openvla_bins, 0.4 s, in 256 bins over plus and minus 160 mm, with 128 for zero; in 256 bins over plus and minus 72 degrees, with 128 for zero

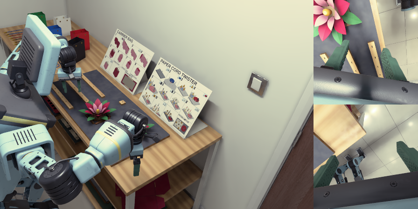R -93 223 1103, -8 79 61, 25 61 -75, 110. L -444 -78 1477, -5 78 62, -99 6 -16, 60. Base. Camera 1062, 9 -79 -61

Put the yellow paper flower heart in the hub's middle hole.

128 128 128 128 128 128 255 127 128 128 128 128 128 140 128 128 128
